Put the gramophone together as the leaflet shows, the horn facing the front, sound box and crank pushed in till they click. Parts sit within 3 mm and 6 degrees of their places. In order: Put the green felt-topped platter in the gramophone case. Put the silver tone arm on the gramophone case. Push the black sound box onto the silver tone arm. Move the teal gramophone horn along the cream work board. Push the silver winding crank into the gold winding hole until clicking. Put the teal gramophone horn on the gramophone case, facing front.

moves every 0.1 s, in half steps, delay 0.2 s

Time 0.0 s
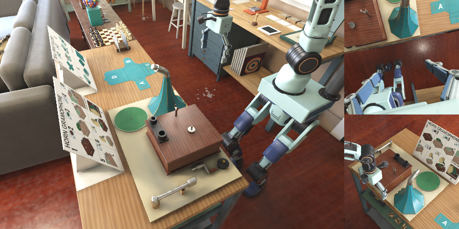C546 R546624464500600500450500587138e628526448

hold
B504498499
B516492497
B530485493
B541480491
B546478490
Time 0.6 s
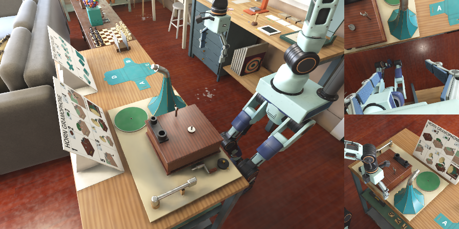C546 R542624465500600500451500587138e625526448

B547477490
B540480491
B529485493
B513493497
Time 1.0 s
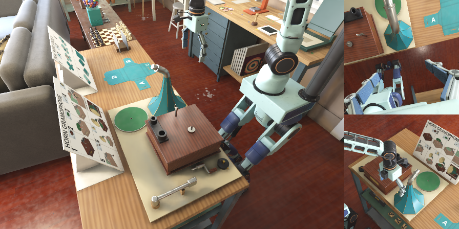C546 R522624466500600500453500588138e604526448

hold
hold
hold
hold
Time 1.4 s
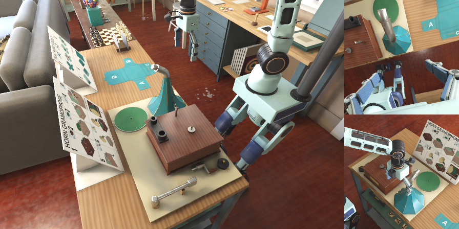C546 R514624468500600500454500589138e595526448

hold
R500492500500502500460
R498482498500504500460
R495470495500506500460
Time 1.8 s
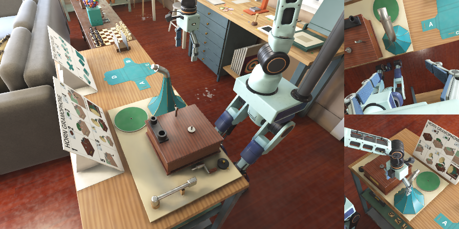C546 R514624468500600500455500589138e595526448

R488462490500510500460
R476454477500516500460
R460450464500524500460
R443456448500532498460
